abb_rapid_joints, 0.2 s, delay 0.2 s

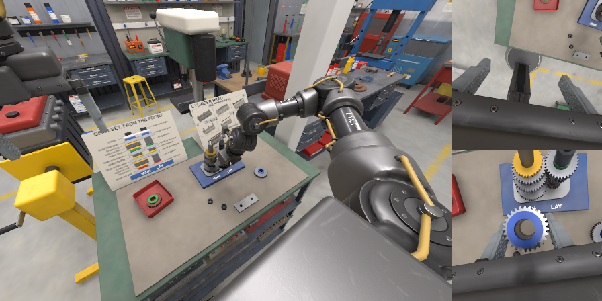R joints 95 55 -109 122 -59 -31 -36, 532 -323 201, 49 6 -87, 11 -99 0, 58. L joints 160 -2 -138 96 -29 65 -166, 455 55 554, 0 0 -100, 0 -100 0, 110. Torso joints 923. Base. Head -35 43. Camera 120 -49 724, 60 -42 -68, -57 -82 0
T_ROB_R: MoveAbsJ [94.7,54.8,-109.1,122.2,-58.6,-31.0,-35.6], vmax, fine, tool0;
T_ROB_R: g_MoveTo 57.7;
T_ROB_L: MoveAbsJ [160.0,-1.7,-138.3,96.2,-29.0,64.8,-166.4], vmax, fine, tool0;
T_ROB_L: g_MoveTo 110.0;
Set_torso [922.7];
Set_base [0.0,0.0,0.0];
Set_head [-35.0,42.9];

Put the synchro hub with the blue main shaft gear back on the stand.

T_ROB_R: MoveAbsJ [101.8,49.2,-105.0,111.5,-66.6,-21.0,-31.3], vmax, fine, tool0;
T_ROB_R: g_MoveTo 47.7;
T_ROB_L: MoveAbsJ [159.9,-1.8,-138.4,96.0,-29.0,64.8,-166.4], vmax, fine, tool0;
